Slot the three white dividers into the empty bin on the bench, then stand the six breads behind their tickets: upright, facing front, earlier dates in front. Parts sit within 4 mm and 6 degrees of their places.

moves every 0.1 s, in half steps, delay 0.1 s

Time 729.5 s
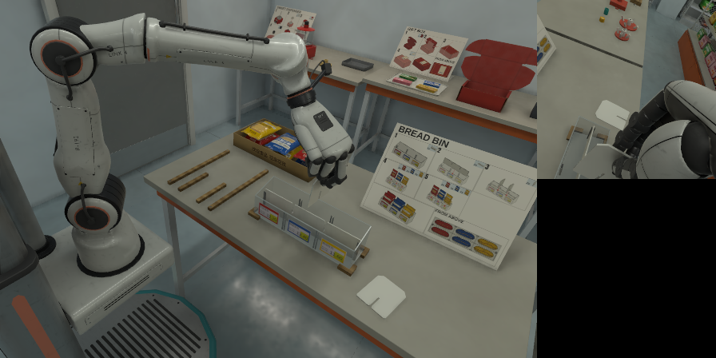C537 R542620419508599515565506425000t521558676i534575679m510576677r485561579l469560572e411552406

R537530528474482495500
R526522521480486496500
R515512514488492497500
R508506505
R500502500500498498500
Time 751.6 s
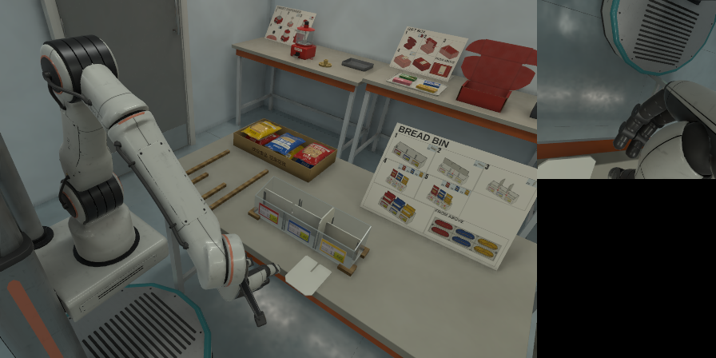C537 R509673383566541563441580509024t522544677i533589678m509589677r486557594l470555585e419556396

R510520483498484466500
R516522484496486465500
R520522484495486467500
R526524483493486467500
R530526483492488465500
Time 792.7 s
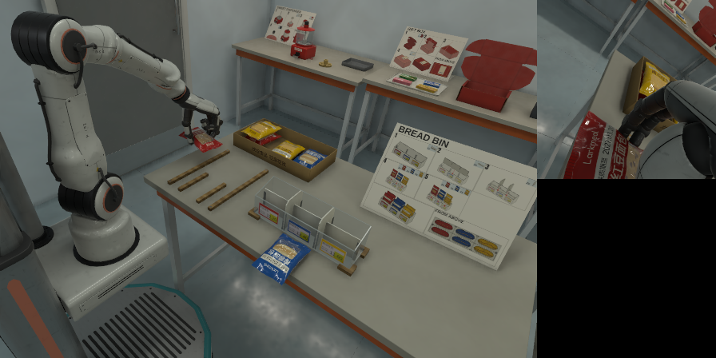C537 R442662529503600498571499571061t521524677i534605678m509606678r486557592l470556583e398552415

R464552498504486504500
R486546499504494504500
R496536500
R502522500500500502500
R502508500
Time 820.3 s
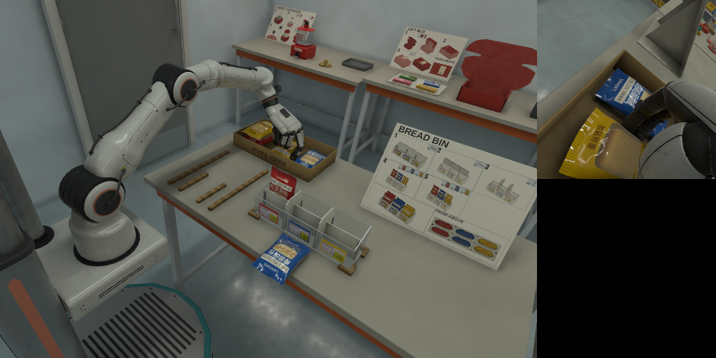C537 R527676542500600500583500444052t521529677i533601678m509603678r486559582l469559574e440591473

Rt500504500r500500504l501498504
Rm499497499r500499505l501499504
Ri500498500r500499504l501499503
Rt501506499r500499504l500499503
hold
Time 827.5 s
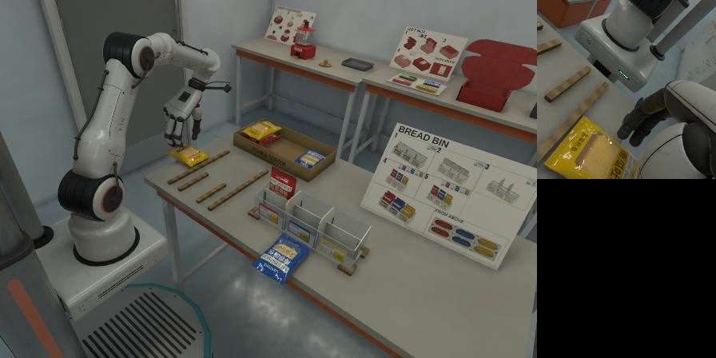C537 R431664528494600503450500413060t521525676i533606678m509607678r486557594l470556584e415570464

R503492512509466513500t500502500m500498500
R503490512509466513500i500500501m500499500
R503490510509466513500t501513498i500495499m500493498r500501497l500500498
R503490512509466513500t500501500i501500500m501500500r500501500l500499500
R503490512509466511500t501510499i500494499m500496499r500500498l500500499
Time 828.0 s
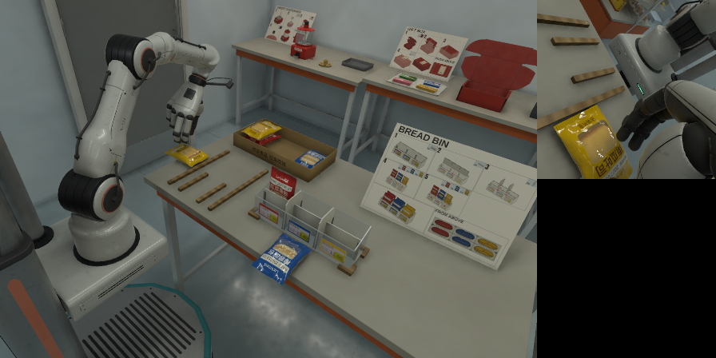C537 R431662532479598507480502402045t522534676i533602677m509600677r486557592l470556583e415572466

R502488514509466511500t499495501i500502501m500504501r500500502l500500501
R502490514509468513500r500500501
R502490514509468513500m500503501
R503490512509466513500
R503490512509466513500t500499500
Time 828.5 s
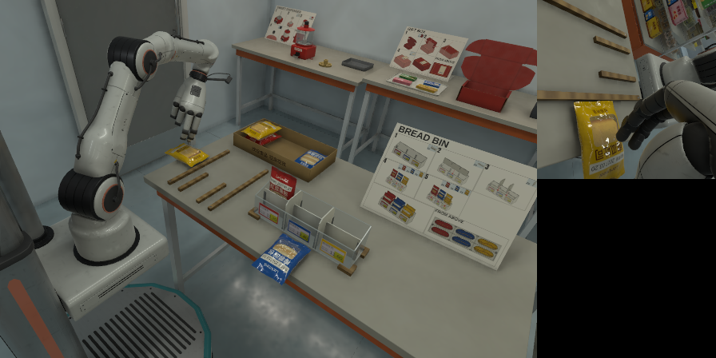C537 R430659536465594505512510401051t521530676i534603678m509603678r486557594l470556584e415574469

R504490515509468513500
R502490514509468513500
R502490514511466513500
R502490514511466513500
R502490514509468513500
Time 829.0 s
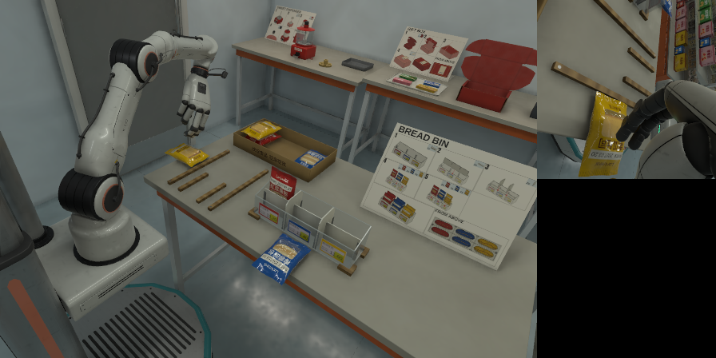C537 R430657540452588498541521411052t521530676i534603678m509603678r486557594l470556584e415576471

R500492514507468513500
R500494514507466513500
R499494514507466513500
R499496512505466513500
R499498512502466514500
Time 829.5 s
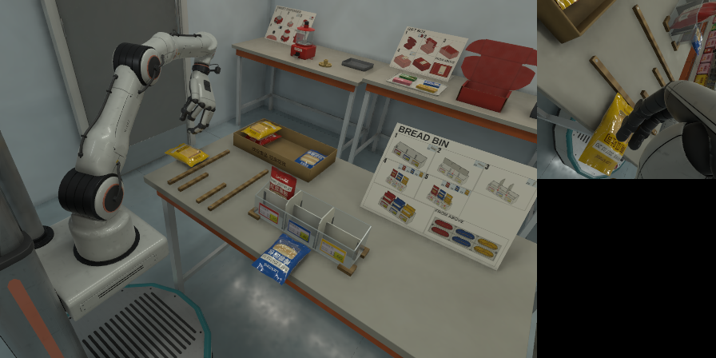C537 R430655544443581485563532429052t521530676i534603678m509603678r486557594l470556584e415579474

R499500512502466514500
R497500512502466514500
R495500510501468512500
R495500510501468512500
R495500512502466514500
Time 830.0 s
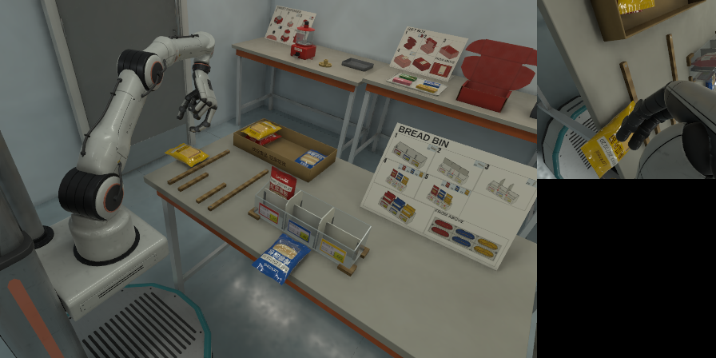C537 R429655547441574466578541453052t521530676i534603678m509603678r486557594l470556584e415585479

R495498512502464514500
R495500510501468512500
R498498504501482508500
R500498500
hold
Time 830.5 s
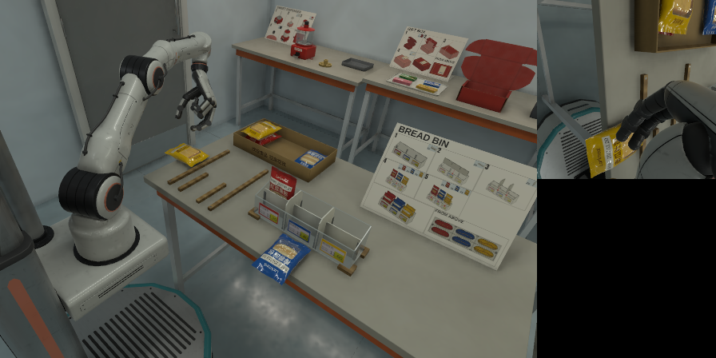C537 R428655549444567451583550474052t521530676i534603678m509603678r486557594l470556584e414590483

hold
R498498502501484506500
R495500508501470510500
R493502511501464512500
R493500509500466514500
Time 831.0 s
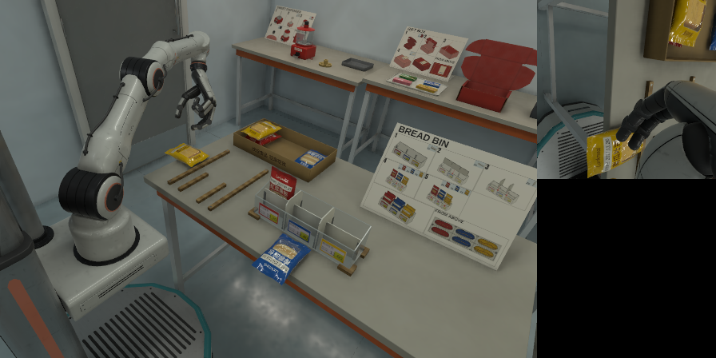C537 R427655550448565444583554486052t521530676i534603678m509603678r486557594l470556584e413591485

R493498509500466514500
R493500509500466514500
R491502509500466514500
R491502507501466512500
R491502507499466512500
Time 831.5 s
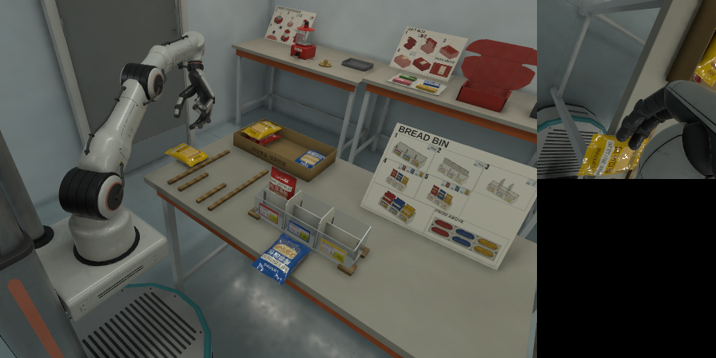C537 R426655552462558428575565512052t521530676i534603678m509603678r486557594l470556584e411597489

R489504505497466514500
R489506505495466513500
R488506503495466512500
R488508501495466512500
R488506501495468512500
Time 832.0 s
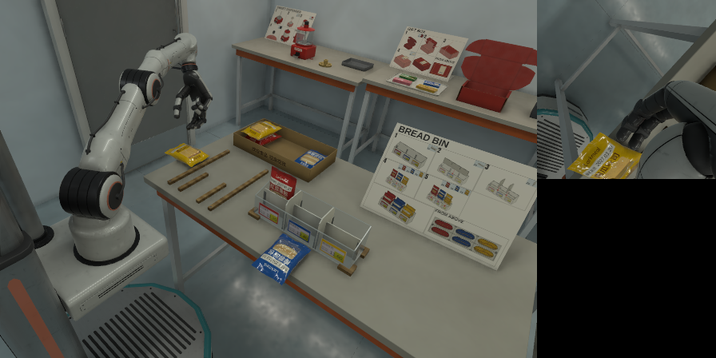C537 R424657553482550416560574531052t521530676i534603678m509603678r486557594l470556584e408602492

R488508501495466512500
R488508501493466511500
R488506499493466511500
R488508501495466512500
R488506499495466512500
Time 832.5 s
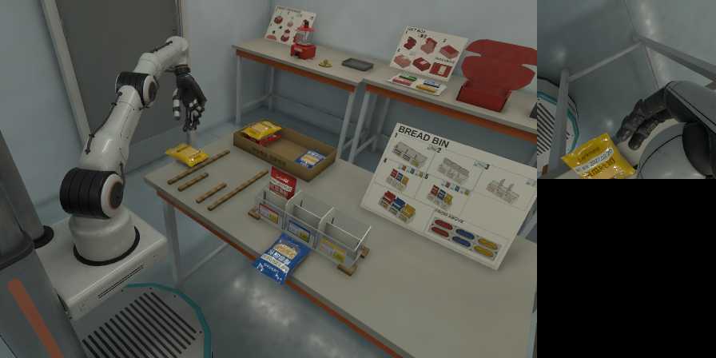C537 R422659554506543410539582542052t521530676i534603678m509603678r486557594l470556584e404605494

R488506499495466513500
R486506499495466513500
R486508497495466512500
R487510495495466512500
R485514492493466511500
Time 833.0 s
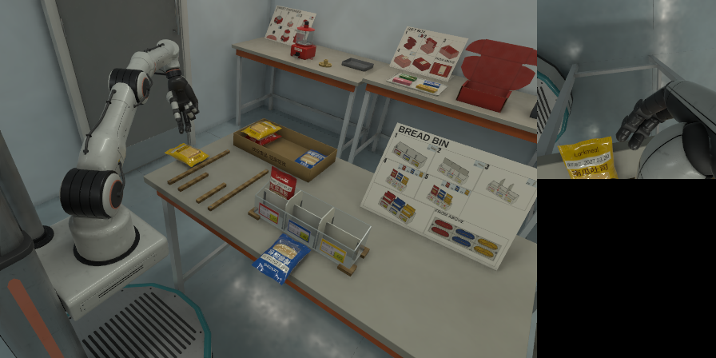C537 R420661554530539413515588545052t521530676i534603678m509603678r486557594l470556584e400603493

R483518488493466511500
R482522484493466511500
R480524480493466509500
R478530478493466509500
R476534475491466511500
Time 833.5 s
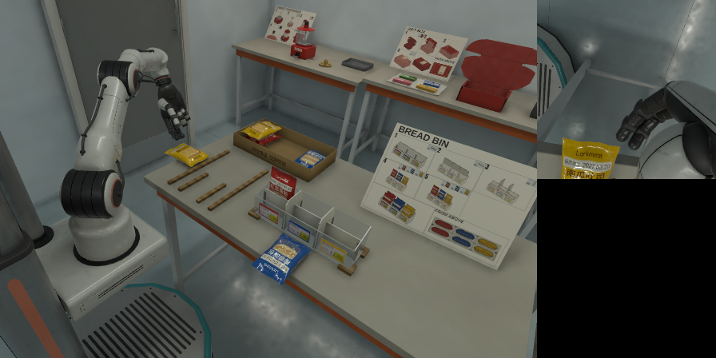C537 R416668551554536424492592538052t521530676i534603678m509603678r486557594l470556584e395596489

R479536474491466511500
R479536472491468509500
R481532472493470507500
R484524478495478508500
R489512487497488506500
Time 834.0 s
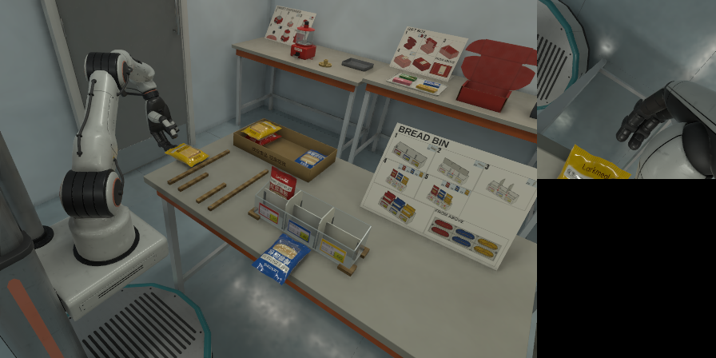C537 R412678545573534440476594523052t521530676i534603678m509603678r486557594l470556584e389589485

R497504494498494502500
R500500496500498502500
hold
R500498498
R500498496
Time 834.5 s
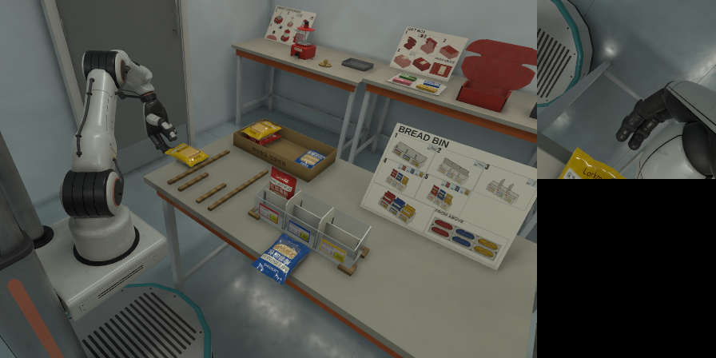C537 R411679544575534443473594521052t521530676i534603678m509603678r486557594l470556584e389588483

R507498489
R516496480500498500500
R530496467500496500500
R539496456500496500500
R541496452502496500500
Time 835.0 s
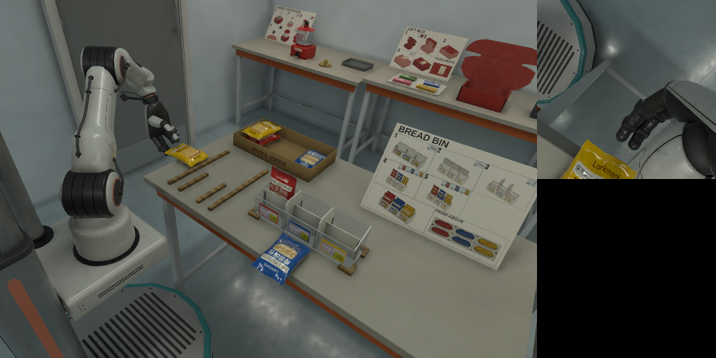C537 R416679539576534444473594520052t521530676i534603678m509603678r486557594l470556584e390584481

R537498458502496500500
R526498469500496500500
R516498482
R507496491
hold
